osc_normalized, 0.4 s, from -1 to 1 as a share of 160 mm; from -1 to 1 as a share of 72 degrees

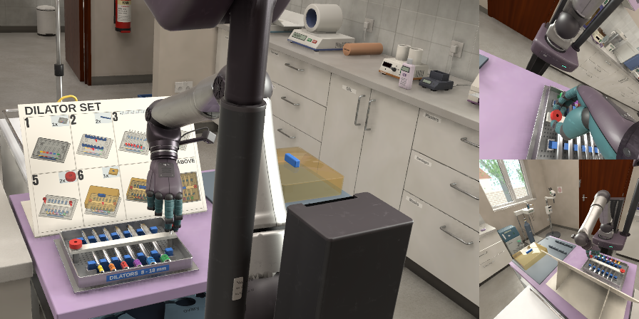R 450 10 67, 0 0 -100, -95 30 0, 18, tips 15 30 124, 24 63 125, 6 64 125, -10 42 57, -22 41 51. Base. Camera -612 480 679, 80 -47 -36, -48 -87 8

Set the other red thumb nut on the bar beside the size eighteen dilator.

[-0.002, -0.001, -0.025, 0.000, 0.000, 0.000, 0.92, 0.000, 0.000, 0.000, 0.000, 0.000, 0.000, 0.000, 0.000, 0.000, 0.000, 0.000, 0.000, 0.000, 0.000, 0.000, 0.000, 0.000, 0.000]
